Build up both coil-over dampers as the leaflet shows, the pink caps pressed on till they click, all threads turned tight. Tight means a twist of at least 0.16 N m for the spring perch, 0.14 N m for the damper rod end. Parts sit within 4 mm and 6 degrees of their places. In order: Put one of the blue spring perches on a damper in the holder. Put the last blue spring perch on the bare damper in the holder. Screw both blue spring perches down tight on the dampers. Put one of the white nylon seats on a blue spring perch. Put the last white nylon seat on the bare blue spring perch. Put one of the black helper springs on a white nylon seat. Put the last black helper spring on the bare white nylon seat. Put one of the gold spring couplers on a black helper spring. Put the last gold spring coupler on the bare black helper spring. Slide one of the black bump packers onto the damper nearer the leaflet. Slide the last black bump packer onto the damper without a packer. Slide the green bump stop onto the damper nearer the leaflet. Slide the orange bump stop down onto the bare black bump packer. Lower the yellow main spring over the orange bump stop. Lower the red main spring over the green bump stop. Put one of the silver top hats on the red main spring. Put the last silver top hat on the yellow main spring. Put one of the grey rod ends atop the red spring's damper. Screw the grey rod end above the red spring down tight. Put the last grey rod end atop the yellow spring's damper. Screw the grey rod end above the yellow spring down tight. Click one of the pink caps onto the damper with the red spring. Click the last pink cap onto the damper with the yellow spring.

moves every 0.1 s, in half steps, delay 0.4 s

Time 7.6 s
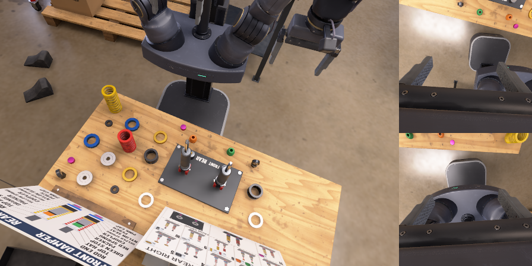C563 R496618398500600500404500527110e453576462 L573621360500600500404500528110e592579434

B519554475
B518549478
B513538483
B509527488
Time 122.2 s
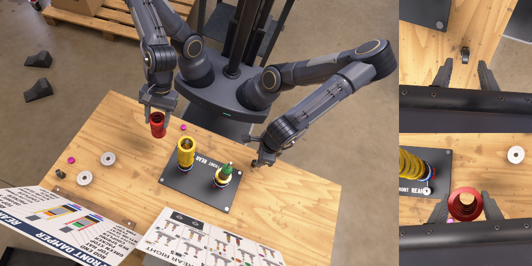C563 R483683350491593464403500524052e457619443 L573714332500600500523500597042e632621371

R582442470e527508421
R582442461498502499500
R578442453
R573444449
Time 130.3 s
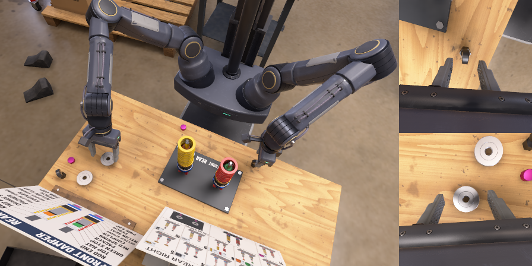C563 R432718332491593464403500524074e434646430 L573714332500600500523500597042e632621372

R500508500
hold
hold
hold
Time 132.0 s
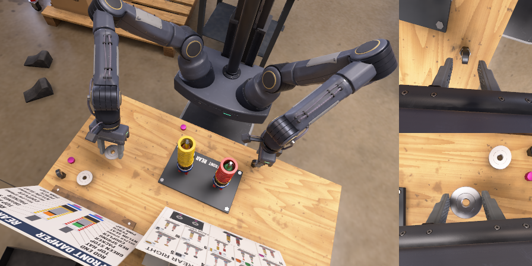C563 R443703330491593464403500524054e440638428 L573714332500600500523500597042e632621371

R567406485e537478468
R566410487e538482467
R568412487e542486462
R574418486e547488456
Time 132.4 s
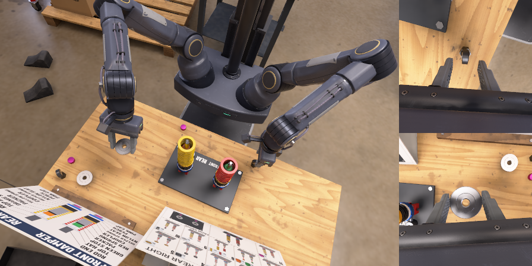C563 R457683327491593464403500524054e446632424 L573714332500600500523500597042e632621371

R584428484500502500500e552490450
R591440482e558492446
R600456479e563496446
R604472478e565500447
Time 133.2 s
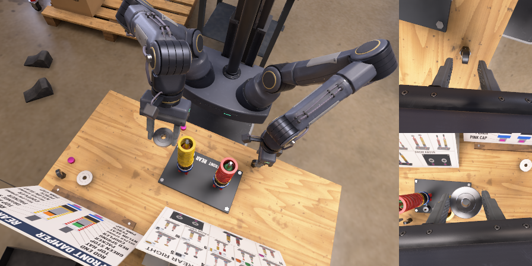C563 R494650318491593465403500526054e471626403 L573714332500600500523500597042e632621371

R603528479e567516460
R599536481e566520461
R571546486
R542552493
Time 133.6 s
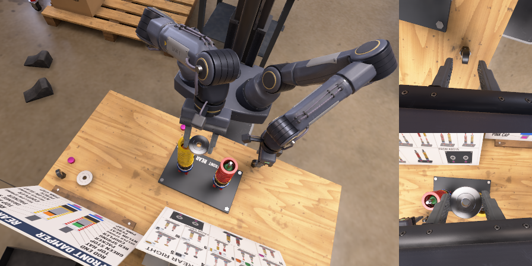C563 R515651314490593465403500526054e482627395 L574714332500600500523500597042e632621372

R514534499
R503512503501500498500
hold
hold
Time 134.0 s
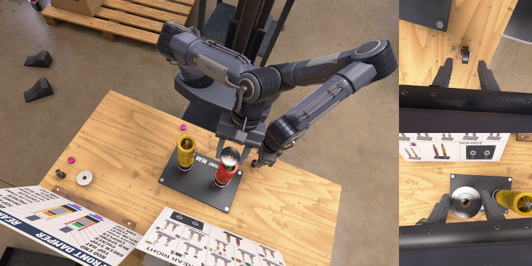C563 R536661309489593464404499527054e495632387 L574714332500600500523500597042e632621372

hold
hold
R496498505
hold
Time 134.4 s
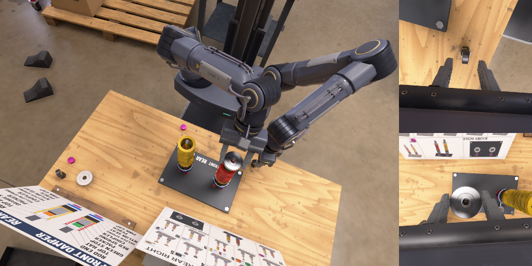C563 R537664309490593464404500527054e494632387 L574714332500600500523500597042e632621372

hold
hold
R497508503
R497520503
R497524503
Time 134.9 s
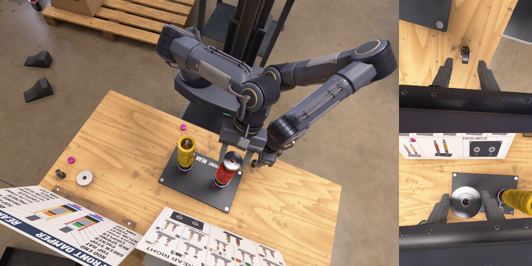C563 R536664309490593464404500527054e494632387 L574714332500600500523500597042e632621372

R499522504
R497524503
R499526502
R499520502
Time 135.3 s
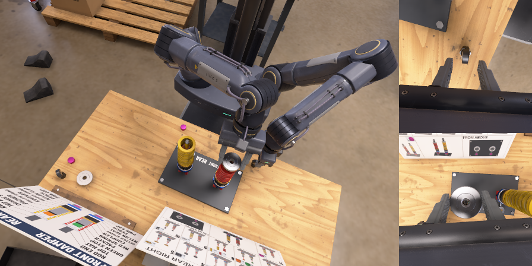C563 R536667309490593464404500527054e493632387 L574714332500600500523500597042e632621372

R497510503500500500520
R497502503
hold
hold
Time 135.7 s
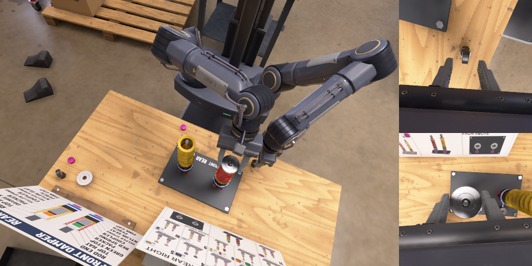C563 R536672309490593465404500527054e491633387 L574714332500600500523500597042e632621372

R497494503
R495474503
R485452503
R455438504e488490511
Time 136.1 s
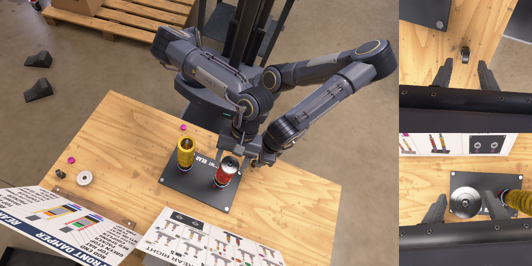C563 R536673309490593464404500527072e490633387 L574714332500600500523500597042e632621372

R425438505500502500500e470488517
R402452505500504500500e455490525
R396472507e446492528
R390500507499504502500e433498530
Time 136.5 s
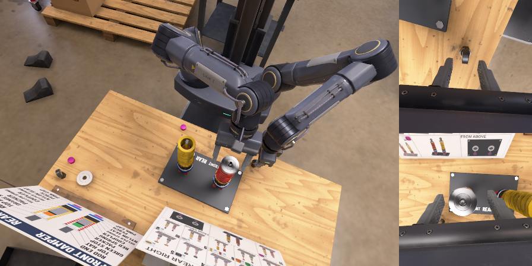C563 R534666309490593465404500527074e491632388 L574714332500600500523500597042e632621372

R393522507
R396538507500504500500
R398548506
R400554505500504500500
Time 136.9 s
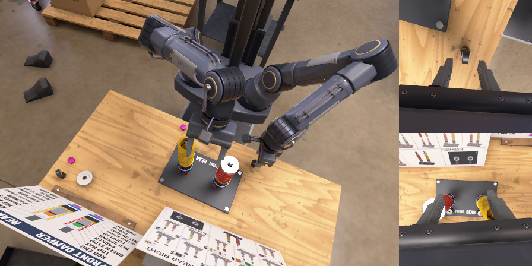C563 R510659310489593464404500529074e478629394 L574714332500600500523500597042e632621371

R404558506500504500500e443520525
R408558507500504500500
R407560506500504500500
R408558504
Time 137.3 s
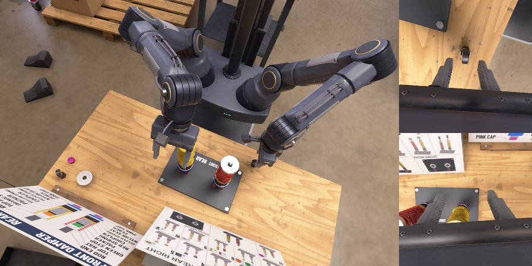C563 R490667311488593465405500531074e467630400 L574714332500600500523500597042e632621371

R408560504500504500500
R408560507e459530515
R406562507500504500500e457536514
R408560504
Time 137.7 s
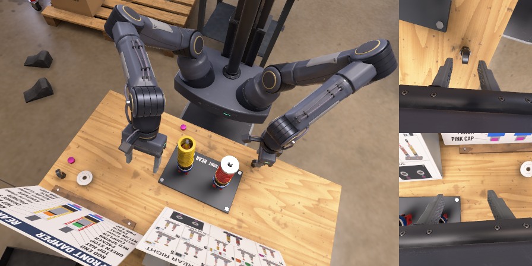C563 R467682311487593465406500534074e454635407 L573714332500600500523500597042e632621372

R407560506500504500500
R410558505
R410558505499504502500
R408560504e470548501
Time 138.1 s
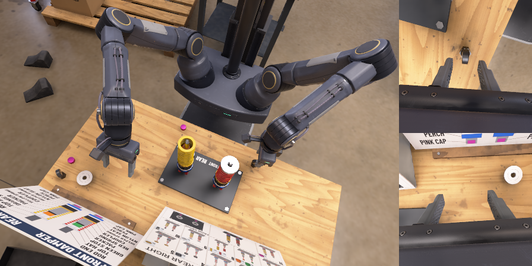C563 R450694312487593466407500536074e447640410 L573714332500600500523500597042e632621372

R411558504
R422552506500502500500
R438542506500504500500
R467522502
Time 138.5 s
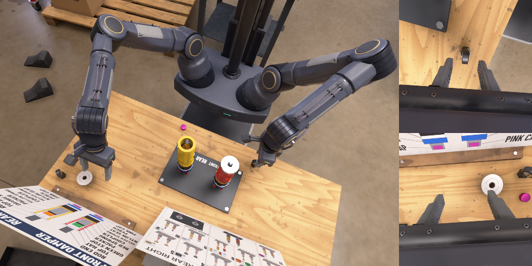C563 R427709313486593466408500539074e439650411 L573714332500600500523500597042e632621372

hold
R500498503499500502500
hold
hold
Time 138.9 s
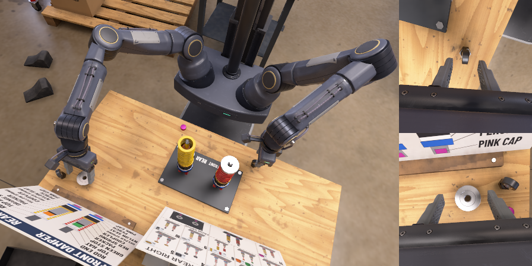C563 R414718313485593466408500540074e436658411 L573714332500600500523500597042e632621372

hold
hold
R503496500
R504496498
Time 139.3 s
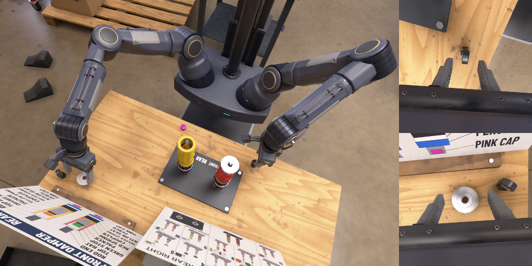C563 R414718314485593466408500540074e436658411 L573714332500600500523500597042e632621372

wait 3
R503516503
R503532503
R500538503
R500536503500500500470
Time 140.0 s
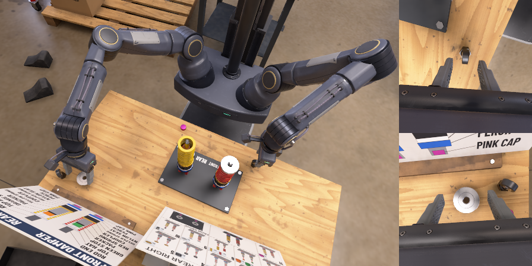C563 R414718313485593466408500540074e436657411 L573714332500600500523500597042e632621372

R502522501
R502508501
hold
hold
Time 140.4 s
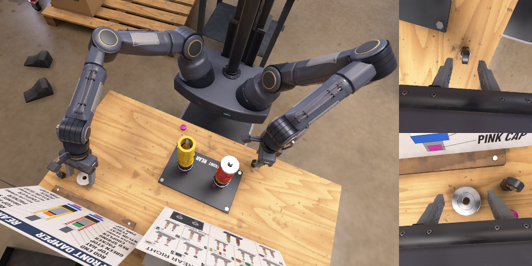C563 R414725313485593466408500540074e435660410 L573714332500600500523500597042e632621372

hold
hold
R502490501
R503480503e499500502
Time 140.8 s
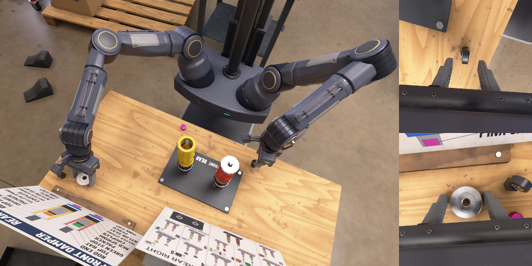C563 R414727313485593466408500540054e435660410 L573714332500600500523500597042e632621372

R510454503
R522434505500498500500
R545418506
R562416507500496500500
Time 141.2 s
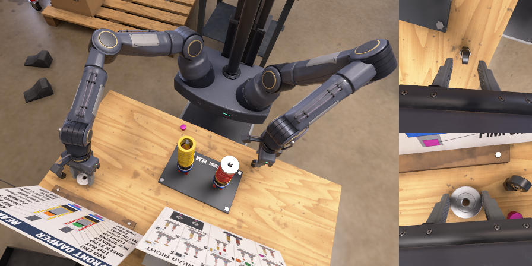C563 R415726313485593466408500540054e435660410 L573714332500600500523500597042e632621372

R572416508
R576418509500496500500e522458508
R579420508500496500500
R576422509501496498500
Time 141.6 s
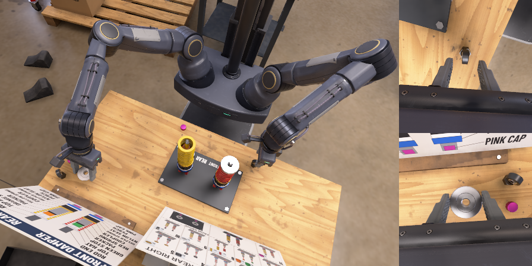C563 R421712314485593466408500539054e437654412 L573714332500600500523500597042e632621372

R575422510501496498500
R578420510500496500500
R578418510500496500500e530468499
R576420509500494500500e528474495
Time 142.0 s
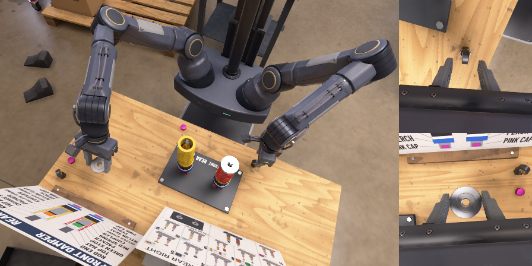C563 R439693316486593465407500536054e443641415 L573714332500600500523500597042e632621372

R576424509e530476492
R580424510500496500500
R582426511500496500500
R582430511500496500500
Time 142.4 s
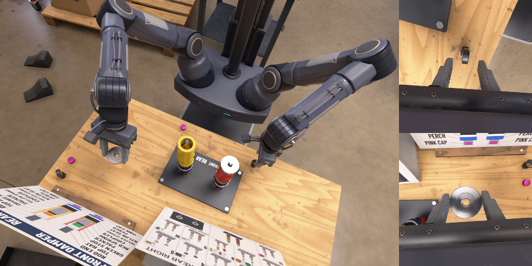C563 R454678318487593465406500534054e448635415 L573714332500600500523500597042e632621372

R589442512500496500500
R595460511500496500500
R602482512500496500500e532492480
R603500513e528496479
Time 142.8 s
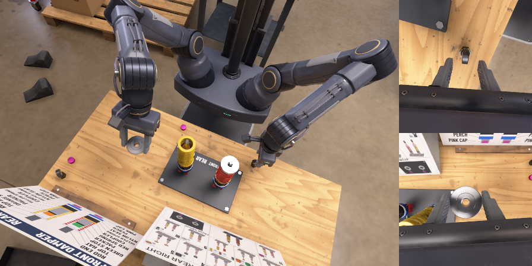C563 R473660320488593465405500530054e458628412 L573714332500600500523500597042e632621371

R589512512498498499500
R570512509498498499500
R539508506
R512502505
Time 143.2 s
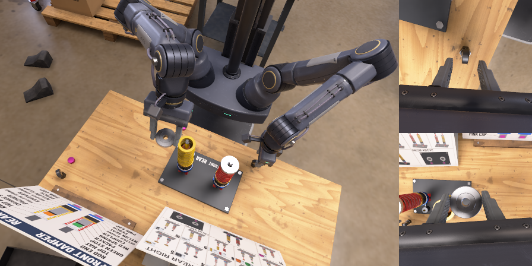C563 R492655321489593464404499528054e464625409 L574714332500600500523500597042e632621371

hold
hold
hold
R500498503
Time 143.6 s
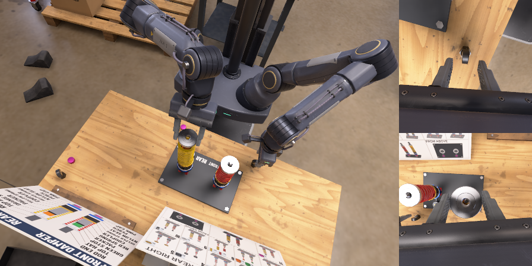C563 R505657323490593464404500527054e469624407 L574714332500600500523500597042e632621371

hold
R499498504
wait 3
R499510502 L499518502
R499522502 L499538502e507524470
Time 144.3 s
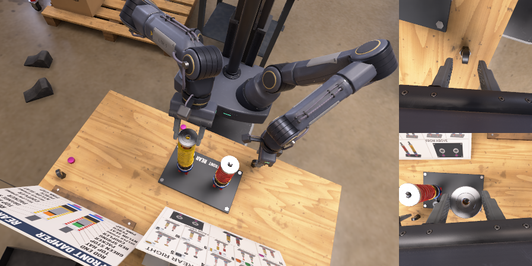C563 R504657323490593464404500527054e469624407 L574714332500600500523500597042e632621371

R499524502 L499548502
R500522503 L502544501500500500464
R499524504 L500528503
R499528504 L499510502
R500520503
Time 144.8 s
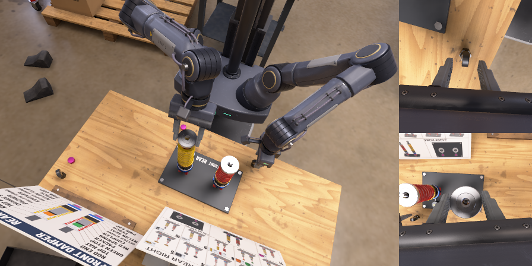C563 R504661323490593464404500527054e468625407 L573720332500600500523500597042e633625367

R500510500500500500521
R500502503
R499500502
L502492501
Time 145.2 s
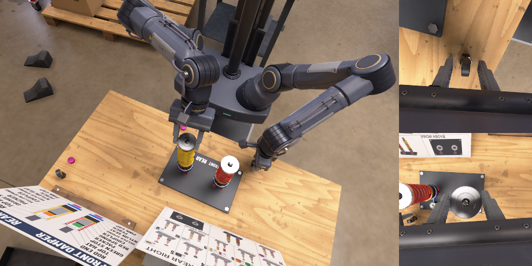C563 R504666323490593464404500527054e466625408 L573725332500600501523499597028e633627364

R499496502 L499480502
R495474503 L493452499500494500500
R485452503500502500500e503496500 L487426494500486500500
R456436500494508501500e498494509 L476408488500474500500
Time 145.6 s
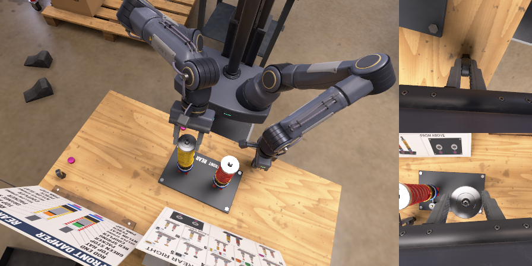C563 R504667323490593464404500527054e466625408 L573725332500600500523500597013e633627364

R426434495492514504500 L467404483500466500500
R400452495489516504500 L460404482500462500500
R392482496489518504500 L461412481500462500500
R387512495489520504500 L461414481500460500500
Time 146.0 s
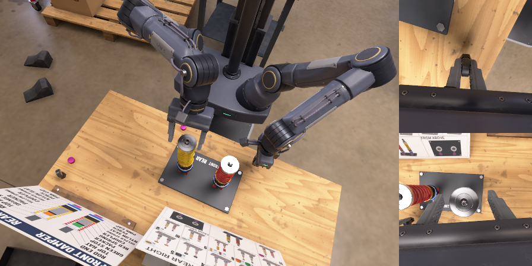C563 R503662323489593464404500528075e467625408 L572716331500600500518500598013e632623369

R394534495489520507500e463508532 L463418482500462500500
R397550495488520508500 L464420481498462499500
R402558496486522507468 L464418481498462499500e470508470
R403562497489522507500 L464416481500462500500
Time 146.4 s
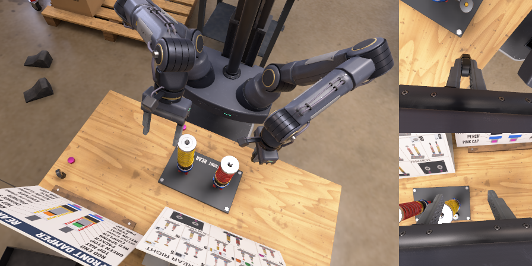C563 R480653321482589459408500540075e462623416 L563693326500600500487500599013e626619370

R406564497489522507500 L461416478500462500500
R407566496488522508500 L446424471500462500500
R408568499490522509500 L433438465500464500500
R409566497490522509500e475522495 L431468464500474500500
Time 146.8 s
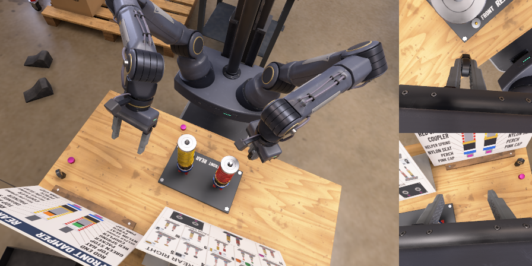C563 R459664320471584455416500554075e455625422 L556676322500600500460500591013e619620365

R410564498490522509500e474526491 L440494469498484499500
R410564498490520509500e477528486 L466504482
R410564498491520511500e478530482 L488502495499498502500
R409564500491520511500
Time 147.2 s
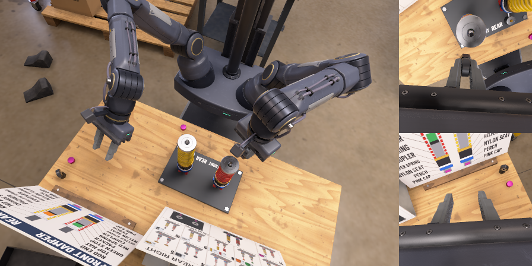C563 R438679319458579455426500567043e451629423 L543661315500600501436499577013e604623355

R409564500492520509500
R410564498494518511500
R410564498494518511500
R426556498494514508500
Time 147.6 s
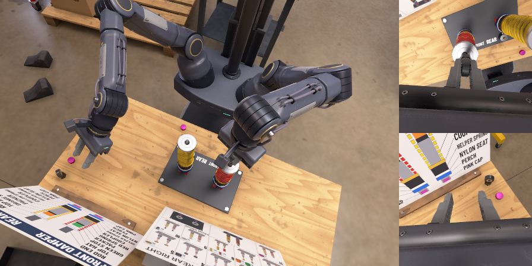C563 R418693318446572457437500578043e446635419 L537661311500600500432500574013e599625353

R440546500495510506500e481544479
R470522501
R490506502500502503500
hold
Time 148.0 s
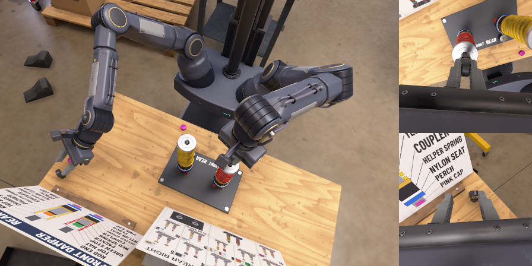C563 R401706317437567461447500585043e443642415 L537662311500600500433500574013e600625353

hold
hold
hold
hold
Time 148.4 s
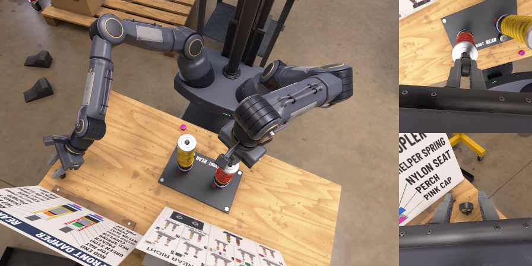C563 R393713317433564463451499587043e440647412 L537662311500600500433500574013e600625353

hold
R503496500
hold
R502498501
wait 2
L504500501
L504508501
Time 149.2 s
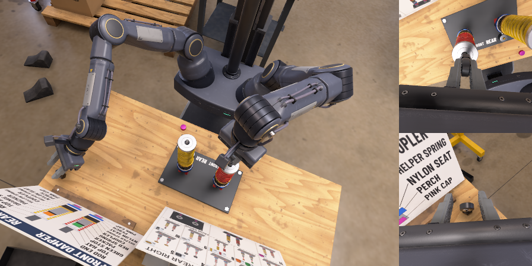C563 R393713317433564463451499587043e441647412 L537662311500600500433500574013e600625353

L503518503
L503518503
L503512500
L502506501500508500500
L502500501500524500500
L502500501500534500500
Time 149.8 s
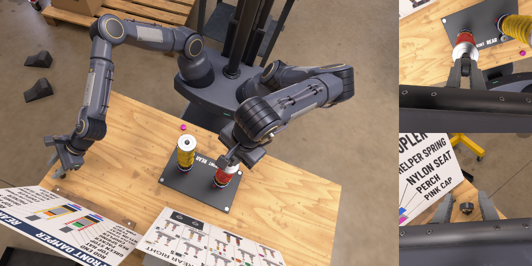C563 R393713317433564463451499587043e440647412 L537664311500600500433500574013e601625353

L502500501500538500500
L502500501500538500500e502512488
L502500501500536500500
L502500501500536500500
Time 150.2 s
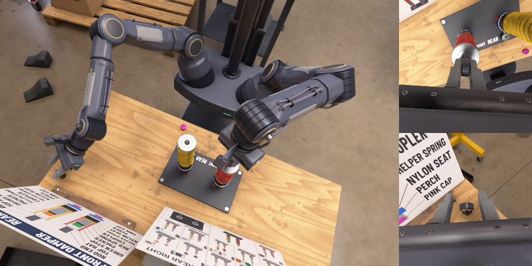C563 R393713317433564463451499587043e440647412 L537665311500600500439500579013e601625353

L502500501500538500500
L502500501500538500500
L502500501500538500500
L502500501502536501500
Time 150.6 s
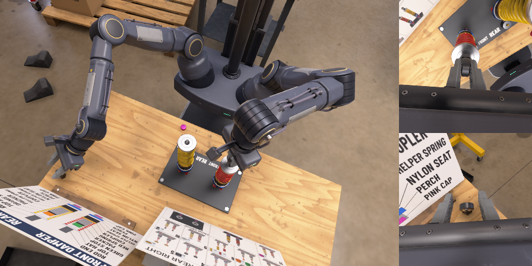C563 R393713317433564463451499587043e440647412 L537665311500600500466500594013e602627351

L502500501502536501500
L502500501500530500529
hold
L502498501
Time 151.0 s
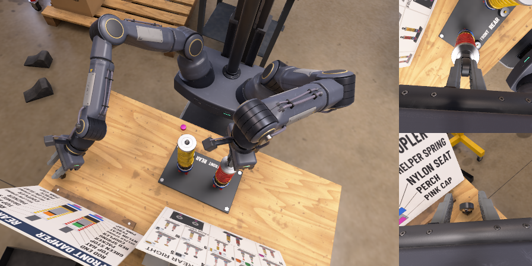C563 R393713317433564463451499587043e440647412 L537665311500600500493500600013e602628350

hold
hold
hold
L494500508500496500500
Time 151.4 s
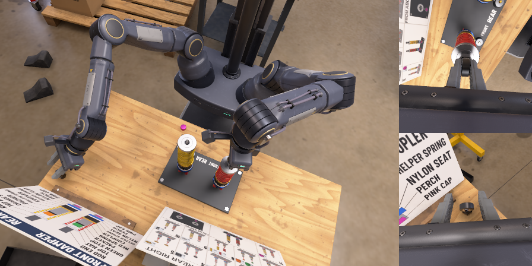C563 R393713317433564463451499587043e440647412 L537665311500600500510500600019e602628350

L479500516500490500500
L471500528500484500500
L476500535500482500500
L488500537500484500500e503496505
